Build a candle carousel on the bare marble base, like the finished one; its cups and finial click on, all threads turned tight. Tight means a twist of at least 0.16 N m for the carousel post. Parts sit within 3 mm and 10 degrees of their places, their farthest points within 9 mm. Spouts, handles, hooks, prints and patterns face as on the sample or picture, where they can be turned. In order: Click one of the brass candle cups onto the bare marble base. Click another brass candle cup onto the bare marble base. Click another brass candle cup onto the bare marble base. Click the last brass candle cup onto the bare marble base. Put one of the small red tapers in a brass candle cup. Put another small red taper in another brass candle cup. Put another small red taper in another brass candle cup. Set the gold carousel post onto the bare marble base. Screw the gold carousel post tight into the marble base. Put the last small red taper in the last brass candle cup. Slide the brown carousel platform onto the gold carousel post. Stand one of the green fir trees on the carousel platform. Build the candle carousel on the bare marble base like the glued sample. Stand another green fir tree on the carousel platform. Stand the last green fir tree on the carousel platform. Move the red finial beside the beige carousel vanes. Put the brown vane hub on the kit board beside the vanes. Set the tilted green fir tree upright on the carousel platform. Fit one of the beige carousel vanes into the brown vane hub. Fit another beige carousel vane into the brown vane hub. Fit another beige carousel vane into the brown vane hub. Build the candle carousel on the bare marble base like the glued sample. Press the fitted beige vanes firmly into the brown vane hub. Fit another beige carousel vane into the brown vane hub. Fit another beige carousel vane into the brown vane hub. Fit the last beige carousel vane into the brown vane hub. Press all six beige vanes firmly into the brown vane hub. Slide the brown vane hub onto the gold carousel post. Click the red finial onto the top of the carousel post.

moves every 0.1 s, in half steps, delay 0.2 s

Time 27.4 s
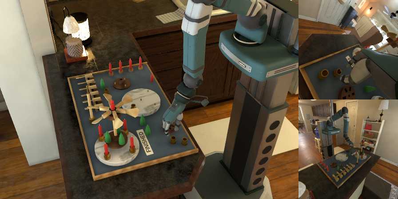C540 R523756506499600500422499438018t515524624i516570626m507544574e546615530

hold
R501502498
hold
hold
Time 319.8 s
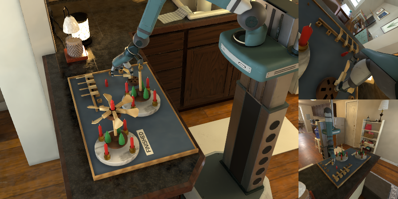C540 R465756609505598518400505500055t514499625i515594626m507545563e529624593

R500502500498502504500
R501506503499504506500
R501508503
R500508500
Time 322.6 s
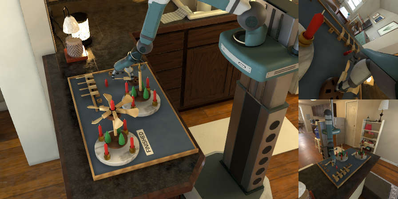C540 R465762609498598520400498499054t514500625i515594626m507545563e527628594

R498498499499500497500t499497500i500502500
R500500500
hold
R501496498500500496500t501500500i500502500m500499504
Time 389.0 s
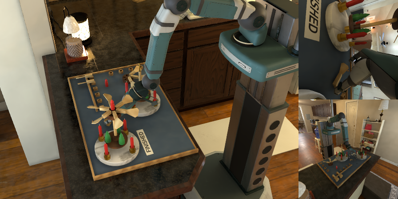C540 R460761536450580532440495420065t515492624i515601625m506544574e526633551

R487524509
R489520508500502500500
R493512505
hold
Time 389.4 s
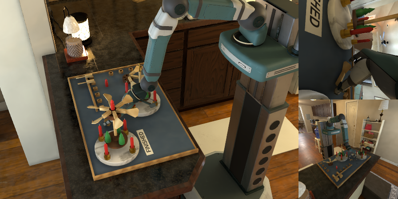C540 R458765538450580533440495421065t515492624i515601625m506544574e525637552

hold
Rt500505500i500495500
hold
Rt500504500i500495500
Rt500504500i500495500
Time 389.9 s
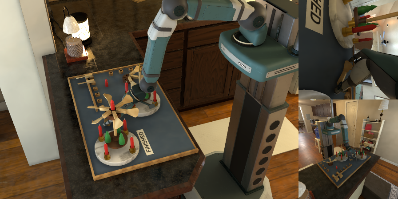C540 R458766538450580533439495421060t515495625i515597626m506544574e524639552

Rt500501500i500499500
Rt500507501i500494501m500500499
Rt500513502i501488502m500500497
Rt500517501i501483501
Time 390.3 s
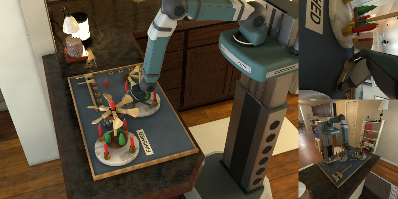C540 R458766538450580533439495421057t515497624i515595625m506544574e524638552

Rm500500497
Rm500500497
Rm500500497
Rt501516501m500500497
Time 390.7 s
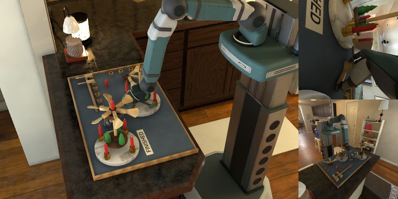C540 R458766538450580533439495421054t515499625i515594626m506544570e524638552

hold
R500496500m500500497
R500490500
R499482502m500500497
R499476502
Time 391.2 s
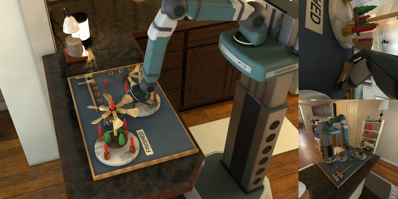C540 R458765538450580533439495421055t515499625i515594626m506544566e524638552

R500474500
R500474500m500501499
R500482500
R499490502
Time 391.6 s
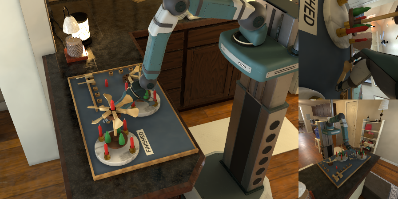C540 R457761538450580533439495421055t515499625i515594626m506544564e525634553

hold
hold
hold
hold
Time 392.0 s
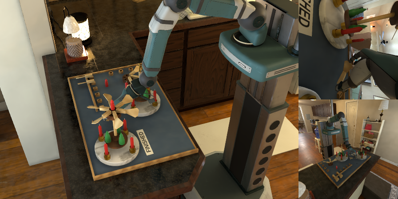C540 R457758538450580533439495421055t515499625i515594626m506545563e526632553

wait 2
R500494500
R502484501
R500462504498502499500
R496442509496506498500
R493434523490512497500
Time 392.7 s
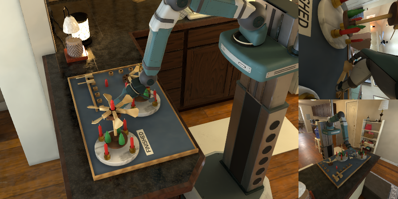C540 R458756538450580533439495421055t515499625i515594626m506545563e527630553

R488434537486520497500
R486446546482526496500
R483460552479528494500
R482474554479530494500
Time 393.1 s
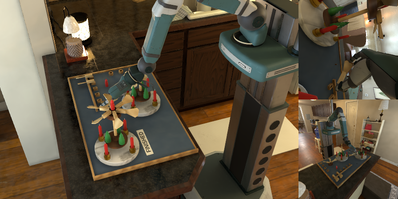C540 R456742544455584532431490429055t515499625i515594626m506545563e531619557

R481482555479530496500
R483486556479528496500
R485488557479530496500
R486488555479530498500
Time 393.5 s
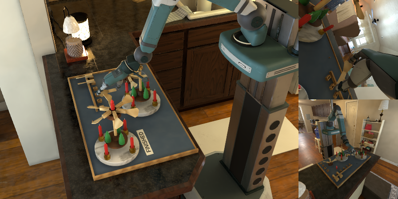C540 R453737554465590526417483447055t515499625i515594626m506545563e533615564

R486490555479530498500
R487490556479530498500
R490492555479528498500
R493492555479528498500
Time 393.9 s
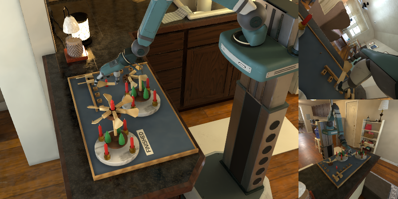C540 R450735566472594517407478470055t515499625i515594626m506545563e533613570

R495494555478530500500
R496496556478530500500
R501498556479530501500
R503500555479528501500
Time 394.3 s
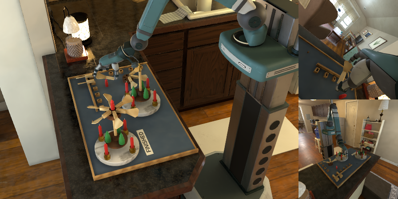C540 R449733577475597507403475495055t515499625i515594626m506545563e533613576

R506500555479530503500
R509502554479530503500
R511504555479530503500
R513506554479528503500
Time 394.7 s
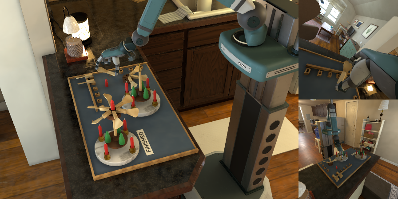C540 R450733588474597496405475520055t515499625i515594626m506545563e533613582

R515506555479528503500
R520508555479530503500
R522510554479530503500
R523510552479530505500
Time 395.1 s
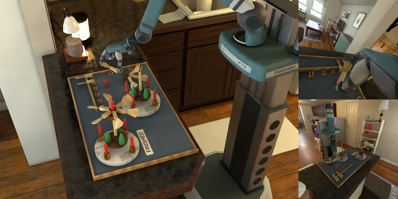C540 R452734598470594486412479544055t515499625i515594626m506545563e534613588

R525510553479530505500
R526512551479528505500
R526514551479528505500
R528514552479530505500
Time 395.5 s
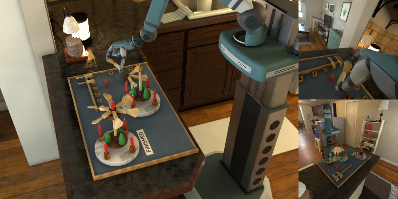C540 R457737609463590478425485565055t515499625i515594626m506545563e535614593

R528516552479530505500t502516501
R529524550479530505500
R527534549481528506500
R523548543483524507500
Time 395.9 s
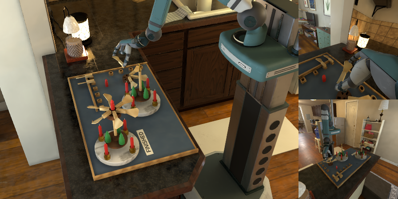C540 R463740619454585473441494581055t516499625i515594626m506545563e535616599

R519558534488520505500
R512558521492512503500
R505548512
R503532504500502500500
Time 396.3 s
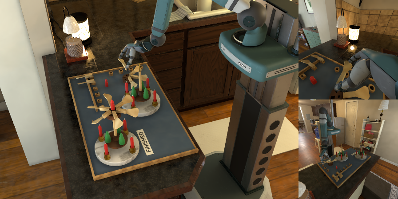C540 R467750627446579472456501590055t517499625i515593626m506545563e533624606

R501516503
hold
R502502501500500500500
hold
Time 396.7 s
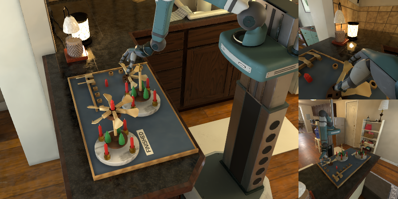C540 R467756627445579472457502590055t517499625i515593626m506545563e531631608

R500500500t499516501
hold
hold
hold
hold
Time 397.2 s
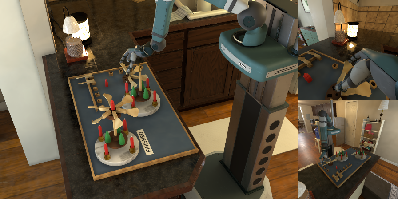C540 R467756628445579472457502590055t516499625i515593626m506545563e531631608

R502506501499502502500
R502512501500502504500
R502512501502502505500
R500508500
R500506500501500503500
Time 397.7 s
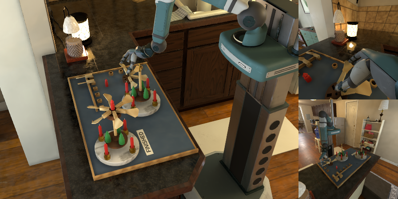C540 R467758628444578473458501591055t516499625i515594626m506545563e530633608

R500506500
R500506500
R500504500
hold
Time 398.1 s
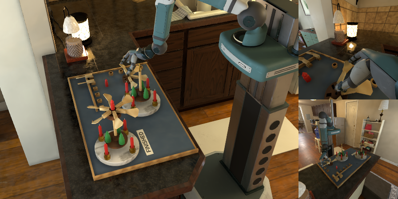C540 R467759628442577473458500591055t516499625i515593626m506545563e530635608

hold
R499504502501500498500t500523501i501478501
R499506502501498498500t500525500i501476500
R500508500503498499500t500526500i501475500
R500510500504498502500
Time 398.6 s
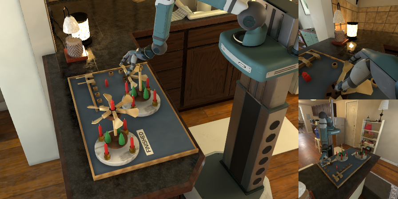C540 R467759628443577473458500591055t516499625i515593626m506545563e530635608

R500510500
R500510500504500502500
hold
R501508503502500501500
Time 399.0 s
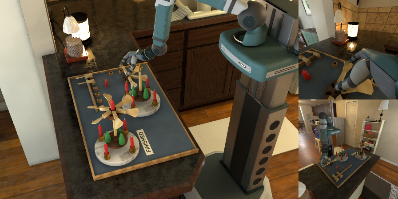C540 R467760627443577474457499590054t517500625i515594626m506545563e529636608

R501506503
Rt497525500
Rt497521500i502478500
R501502503499500497500t499509501i501491501
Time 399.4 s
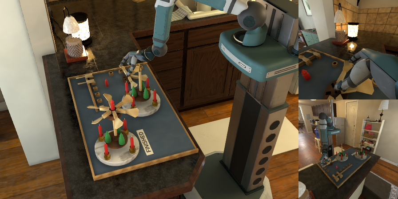C540 R467761627442577474456498590054t518500625i515593626m506545563e529637609

R501498503496502494500t500499500i500501500
R499498502496502494500t500497500i499503500
R499498502t500496500i499504500
R499498502500500500500t499493499i500507499m500499504
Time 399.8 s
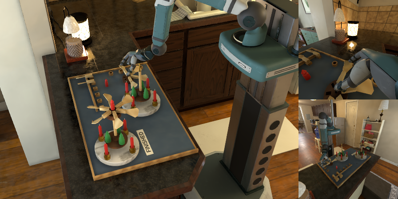C540 R467761627444578473457501590057t517498625i515595625m506545563e529636608

Rm500498507
R505494503t498496499m500498507
R511486505500502500500m500500506
R514478507m500501504
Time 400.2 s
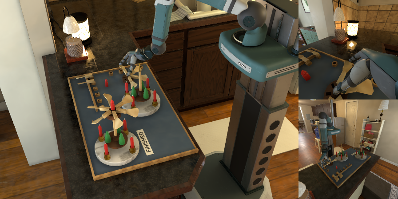C540 R467761628444578473457501590066t517491624i515603625m506543568e529635608

R518476509500504500500m500501503
R513478506
R505482503m500500501
R498476499501498498500
